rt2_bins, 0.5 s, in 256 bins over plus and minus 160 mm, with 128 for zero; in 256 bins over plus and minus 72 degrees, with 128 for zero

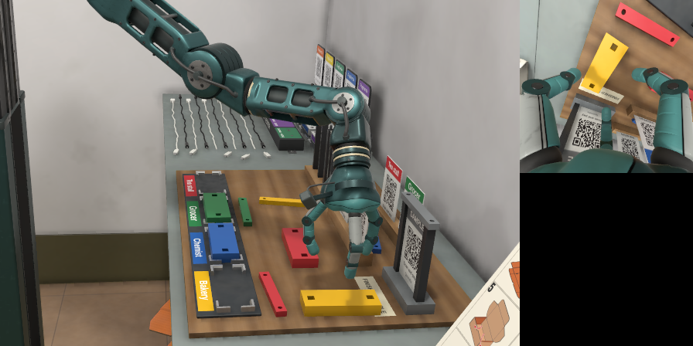R 523 -400 108, 0 0 -100, 6 100 0, 86, tips 0 -51 153, 45 26 153, -44 26 153. Base. Camera 202 -1348 633, 16 92 -36, 99 -16 5

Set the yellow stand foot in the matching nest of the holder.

0 128 128 92 128 128 128 106 128 128 128 128 128 128 128 128 128 128 128 128
